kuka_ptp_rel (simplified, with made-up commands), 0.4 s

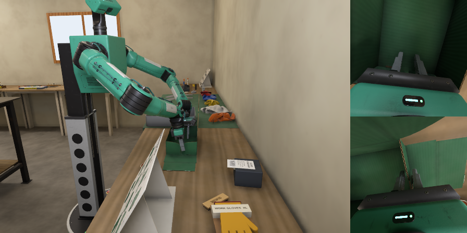R joints 61 40 -99 105 48 -67 77, 513 -170 48, 20 0 -98, -2 -100 0, 21. L joints 62 32 -102 92 73 -47 -27, 514 68 17, 0 -34 -94, -100 2 -1, 31. Torso joints 763. Base. Camera 557 -1353 569, -7 96 -28, 100 7 -2

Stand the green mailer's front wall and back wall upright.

R: PTP_REL {A1 1.76, A2 0.95, A3 1.10, A4 2.81, A5 1.62, A6 -2.85, A7 0.06}
R: GRIP(24.0)
L: PTP_REL {A1 0.02, A2 -0.03, A3 0.01, A4 -0.07, A5 0.10, A6 -0.01, A7 -0.08}
L: GRIP(30.5)
